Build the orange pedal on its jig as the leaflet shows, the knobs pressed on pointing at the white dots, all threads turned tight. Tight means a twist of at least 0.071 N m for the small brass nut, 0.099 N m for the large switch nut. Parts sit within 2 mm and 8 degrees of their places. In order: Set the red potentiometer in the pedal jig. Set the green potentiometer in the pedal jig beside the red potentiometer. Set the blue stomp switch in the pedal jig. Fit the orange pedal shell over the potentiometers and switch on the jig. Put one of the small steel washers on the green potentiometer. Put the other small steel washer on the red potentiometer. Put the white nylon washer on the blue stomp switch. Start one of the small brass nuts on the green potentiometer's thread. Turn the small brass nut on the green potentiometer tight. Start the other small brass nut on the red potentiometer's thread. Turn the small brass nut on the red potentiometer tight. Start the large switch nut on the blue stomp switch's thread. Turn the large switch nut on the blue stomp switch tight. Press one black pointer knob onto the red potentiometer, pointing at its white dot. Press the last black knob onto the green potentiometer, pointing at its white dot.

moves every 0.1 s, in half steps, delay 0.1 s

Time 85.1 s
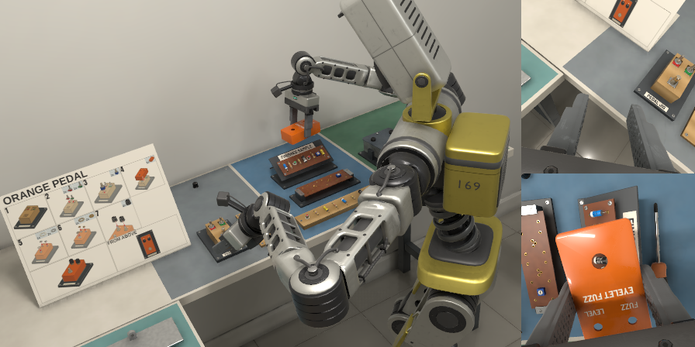C532 R496710633486599490441500581059e573682647 L446707503437567539553500585040e499664416

B500500573
B500500569
R500498500498500501500 B500500563
B500500555
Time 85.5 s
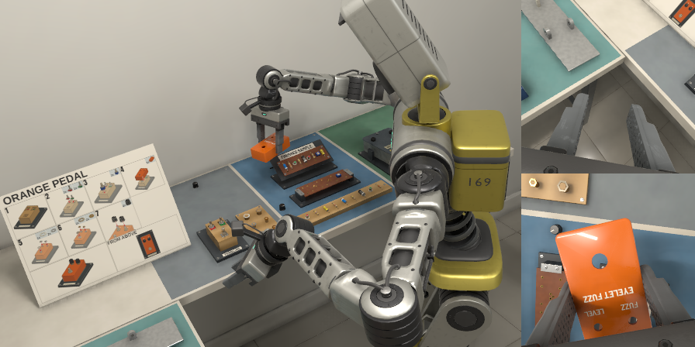C532 R473710612489599487425500566059e545682643 L453707475430567524533500594040e524664401

R501500502 B500500546
L499500503 B500500536
R501500502 B500500525
B500500514
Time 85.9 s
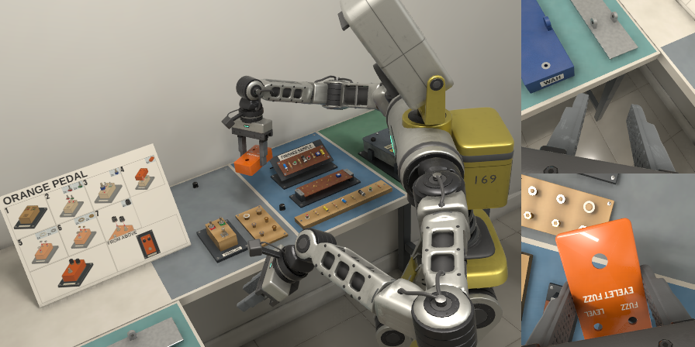C532 R462710598490598485417500556059e528682637 L460707460428567515521500598040e542664395

R502500503 L499500503
hold
hold
hold
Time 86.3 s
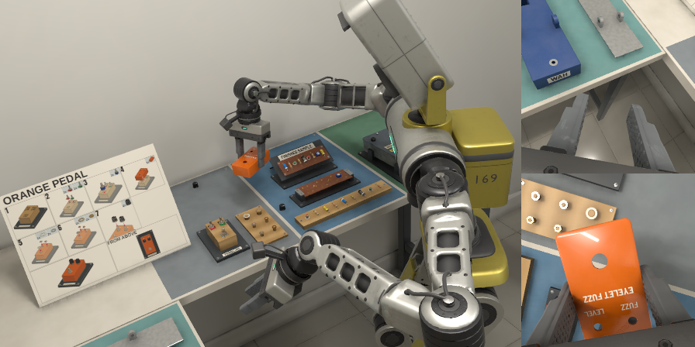C532 R461710597490598485416500554059e526682636 L461707459428567514519500598040e545664394

hold
R491502487500490500500
R482506469500478500500
R473510453500466500500e465492475
R466512443500458500500e458488468
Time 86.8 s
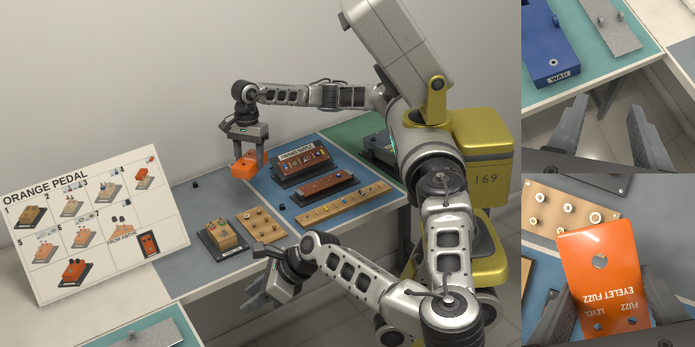C532 R460710595491598485413500550059e523683634 L461707459428567514519500598040e545664394

R460512433500450500500
R457514425500444500500
R455516422501442502500
R456516424501442502500
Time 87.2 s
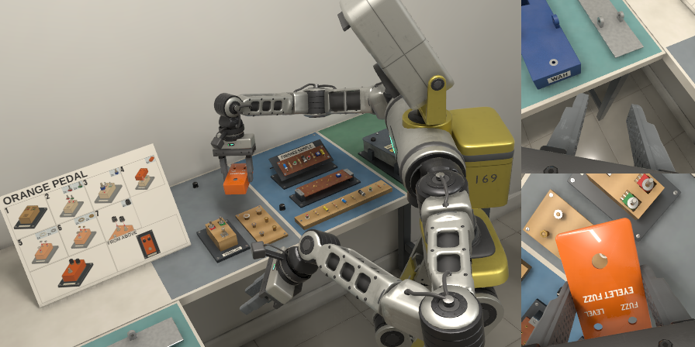C532 R452713582498598483402501518059e512681624 L461707459428567514519500598040e545664394

R460514430500446500500
R463512438498452501500
R468512447499458503500
R475512457501464502500
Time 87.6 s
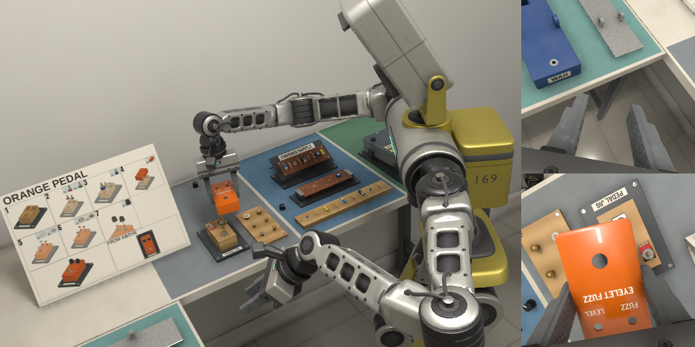C532 R442717564506598483404501472059e501679607 L461707459428567514519500598040e545664394

R482516471500476500500
R488522481500488500500
R494526490
R498524497498498501500
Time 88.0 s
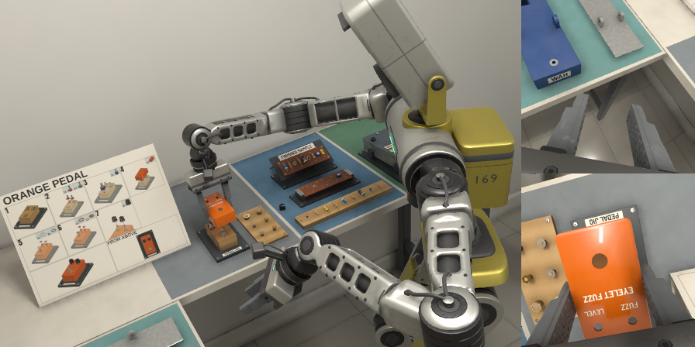C532 R438721557508599485411501454059e497677598 L461707459428567514519500598040e545664394

R500514500
R501504502500500500500
hold
hold
R499512498500502500500
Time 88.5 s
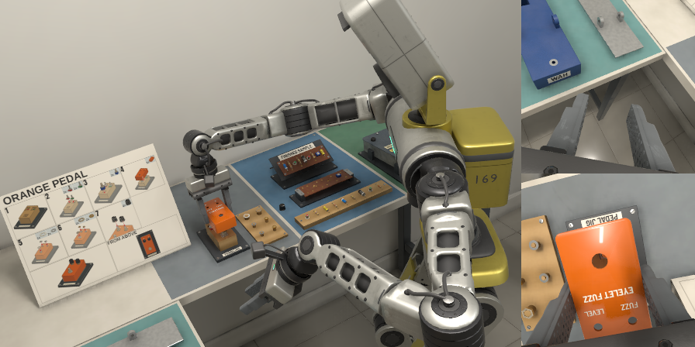C532 R438724557508599485412500453059e497679597 L461707459428567514519500598040e545664394

R496526498
R497530499500502500500
R499524503
R500520504
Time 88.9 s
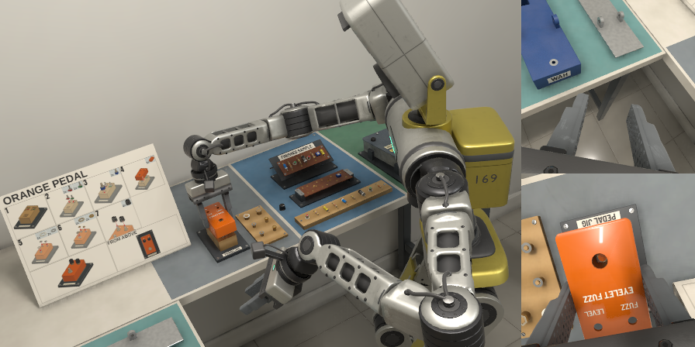C532 R437729556508599485411500454059e497680596 L461708459428568514519500598040e545664394

R499514503
R498508501
R500502500
hold
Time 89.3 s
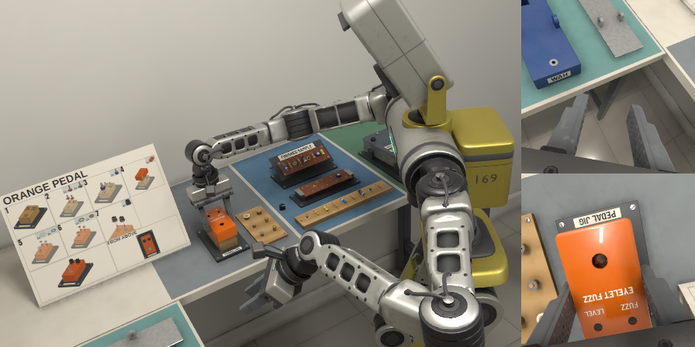C532 R437732557508599485411500454059e498682596 L461707459428567514519500598040e545664394

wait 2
R500500500
R500506500
R500510500
R500510500
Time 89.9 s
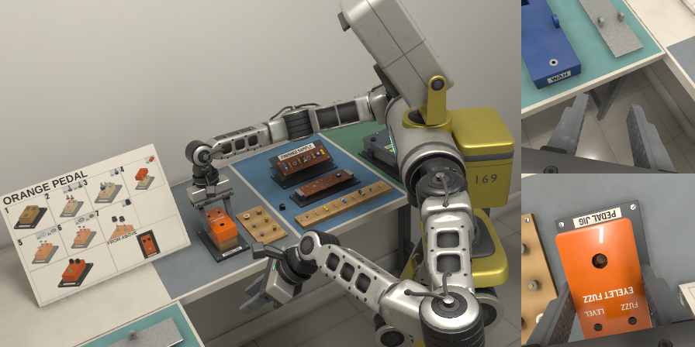C532 R437732557508599485411500455059e498682596 L461707459428567514519500598040e545664394

R500510500
R500512500
R500512500
R500510500
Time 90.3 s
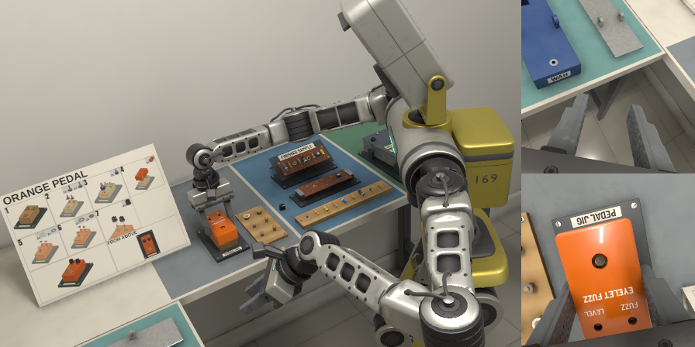C532 R437735557508599485411500455059e498683596 L461707459428567514519500598040e545664394

R500510500
R500510500
R500510500
R500510500
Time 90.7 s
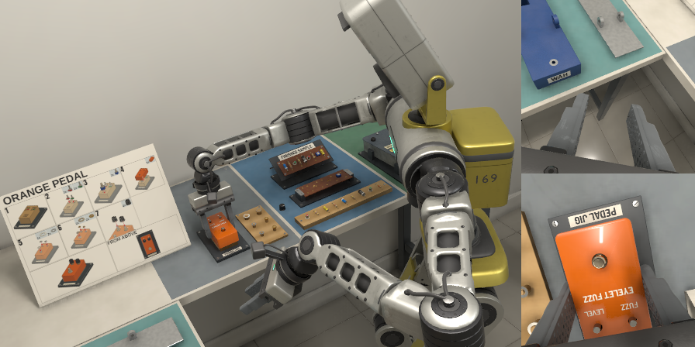C532 R437738557508599485411500454059e498684596 L461707459428567514519500598040e545664394

R500510500
R500514500
R500500500500500500500
R500500500499500498500
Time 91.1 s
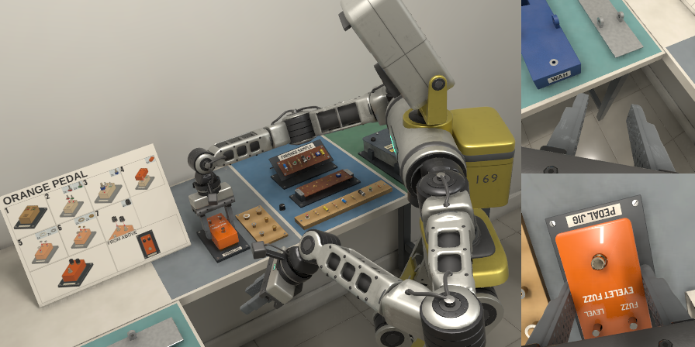C532 R437738557507599485411499455059e498684596 L461707459427567514519500598040e545664394

hold
hold
hold
hold
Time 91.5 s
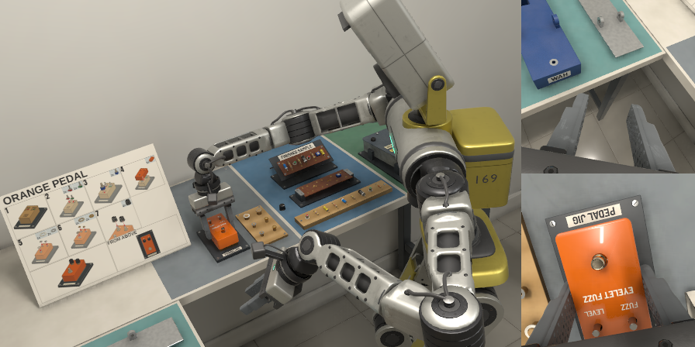C532 R437738557507599485411500455059e498684596 L461708459428567514519500598040e545664394

hold
R502494499
R503492498
R503492501
hold
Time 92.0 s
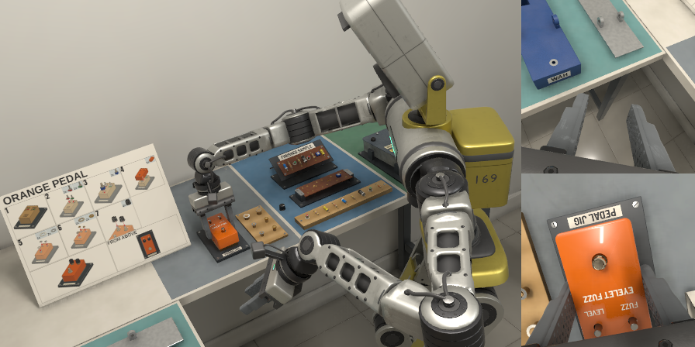C532 R437738557507599485411500455059e498684596 L461707459428567514519500598040e545664394

hold
hold
R500502500
R498506501
R498510501
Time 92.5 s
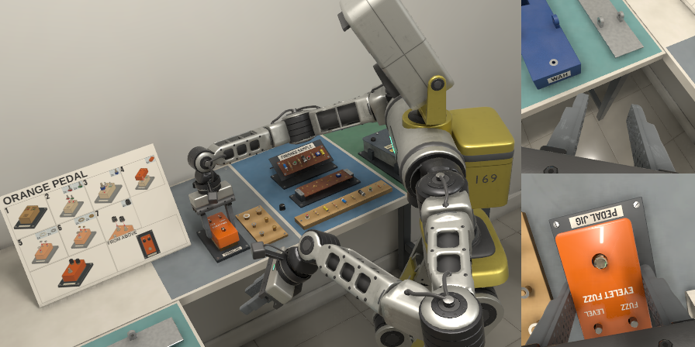C532 R437737557508599485411500455059e499684597 L461707459428567514519500598040e545664394

R500510500
R502510499
R503514501
R500500500
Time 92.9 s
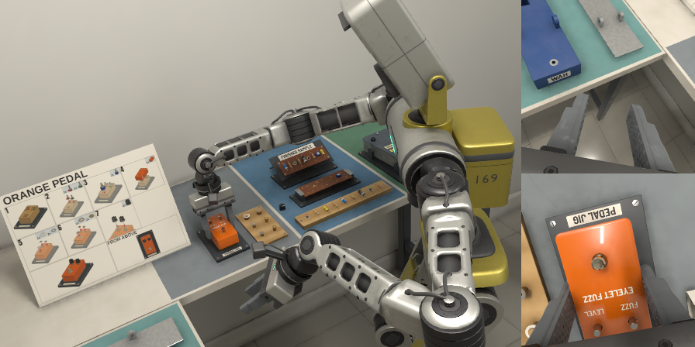C532 R437738557507599485411499455059e499684596 L461707459427567514519500598040e545664394

hold
hold
hold
hold
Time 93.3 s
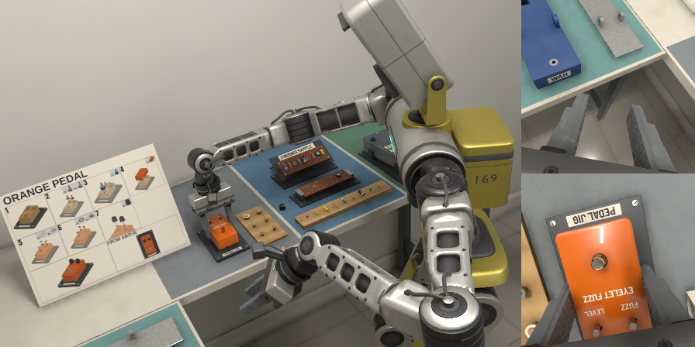C532 R437738557507599485411500455059e498684596 L461708459428568514519500598040e545664394

hold
R503494498
R503490498
hold
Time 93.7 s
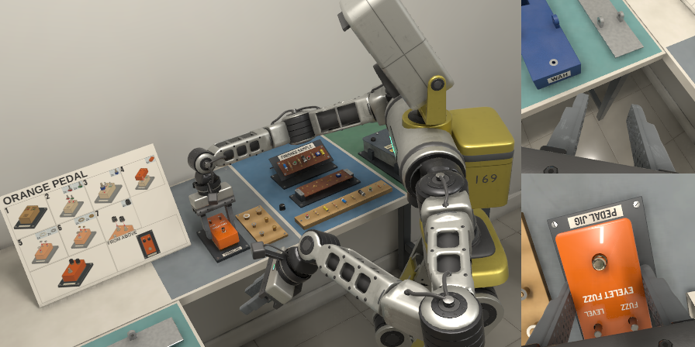C532 R437738557508599485411500455059e498684596 L461707459428567514519500598040e545664394

hold
hold
R500502500
R500506500
R501510502
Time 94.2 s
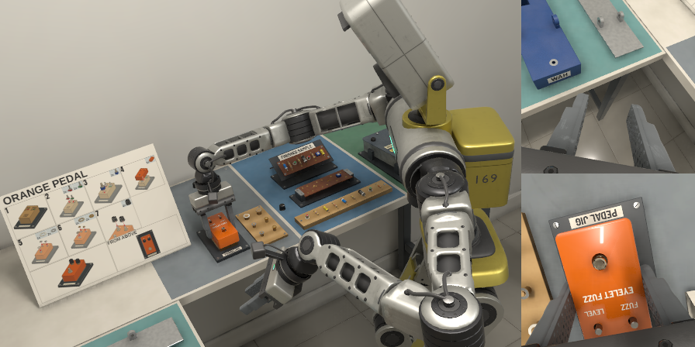C532 R437737557507599484411500455059e498684597 L461707459428567514519500598040e545664394

R501510502
R501510502
R500510500
R500508500
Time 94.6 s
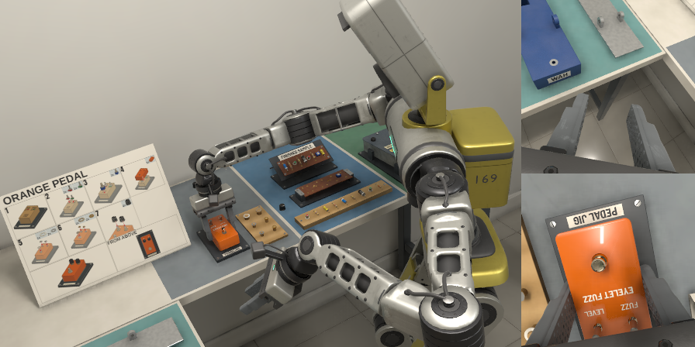C532 R437739557507599484411499455059e499685596 L461707459428567514519500598040e545664394

hold
hold
R500502500502500499521
hold
